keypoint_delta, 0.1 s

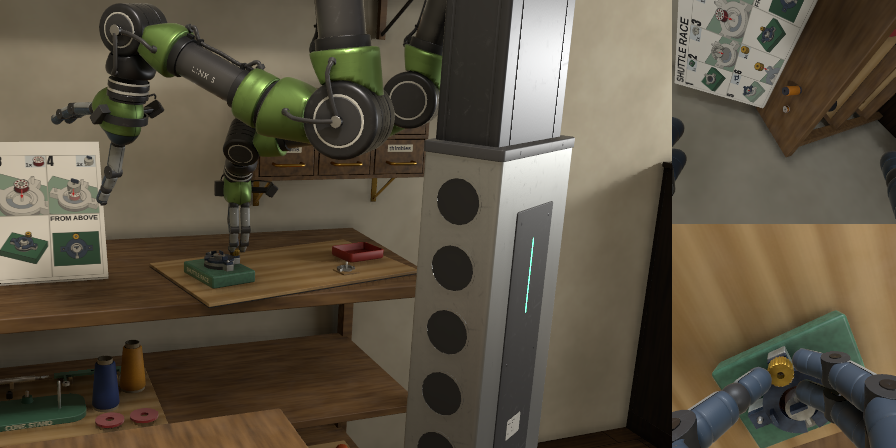R -189 432 1609, 0 100 -1, 30 -1 -95, 15, tips 0 -17 146, 12 14 147, -12 15 146. L -387 202 1237, -61 64 46, 51 77 -39, 126, tips 0 75 145, 12 -74 147, -12 -74 147. Base. Camera 512, 1 23 97, 100 -5 0

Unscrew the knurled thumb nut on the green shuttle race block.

R499499500520499498479500507t500501500i500500500m500501500 L500500500500500500499500500i500500500m500500500 B500500500
